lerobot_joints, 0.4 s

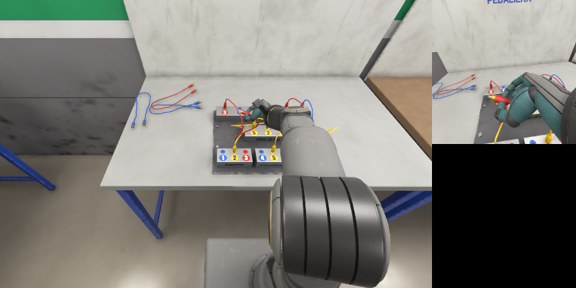R joints 78 -15 67 127 92 33 -35, 509 59 217, 33 67 -67, 90 -44 0, 3, tips 13 27 90, 15 47 92, 5 37 53. Torso joints 524. Base. Head 0 50. Camera 15 156 652, 64 0 -77, 0 -100 0
{"j1.pos": 77.7, "j2.pos": -15.1, "j3.pos": 67.0, "j4.pos": 127.2, "j5.pos": 92.1, "j6.pos": 32.6, "j7.pos": -34.8, "grip.pos": 4, "thumb_x.pos": 13.4, "thumb_y.pos": 26.8, "thumb_z.pos": 90.1, "index_x.pos": 15.4, "index_y.pos": 47.3, "index_z.pos": 91.7, "middle_x.pos": 5.5, "middle_y.pos": 37.1, "middle_z.pos": 53.3, "t1.pos": 524.0, "forward.pos": 0.0, "left.pos": 0.0, "turn_left.pos": 0.0, "pan.pos": 0.0, "tilt.pos": 50.0}

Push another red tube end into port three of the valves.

{"j1.pos": 77.7, "j2.pos": -15.1, "j3.pos": 67.0, "j4.pos": 127.2, "j5.pos": 92.0, "j6.pos": 32.6, "j7.pos": -34.7, "grip.pos": 0, "thumb_x.pos": 15.4, "thumb_y.pos": 38.4, "thumb_z.pos": 84.5, "index_x.pos": 17.3, "index_y.pos": 37.0, "index_z.pos": 84.5, "middle_x.pos": 5.5, "middle_y.pos": 37.1, "middle_z.pos": 53.2, "t1.pos": 524.0, "forward.pos": -9.1, "left.pos": -13.2, "turn_left.pos": 0.0, "pan.pos": 0.0, "tilt.pos": 50.0}
